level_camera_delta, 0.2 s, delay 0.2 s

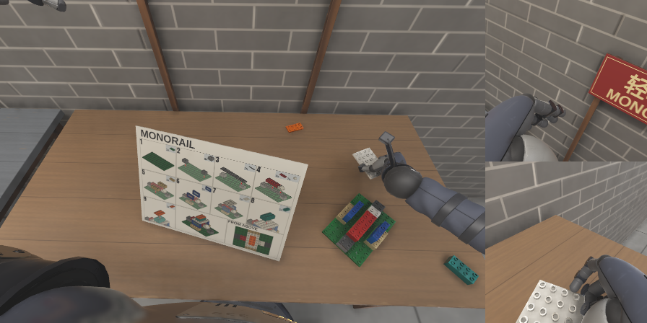R 403 599 411, -23 81 53, 92 0 40, 36, tips 16 12 113, 15 80 111, 6 44 63, -10 41 57, -22 41 51. L -279 120 370, 54 56 63, 72 8 -69, 96, tips 15 12 123, 21 -106 124, 4 -106 125, -13 -107 122, -28 -104 102. Base. Head 13 55. Camera 681, 0 82 57, 100 0 0

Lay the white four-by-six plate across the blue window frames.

R473468414500484501485t500507499i502493498r499502499l500500500 L499500500500500500500t500500500
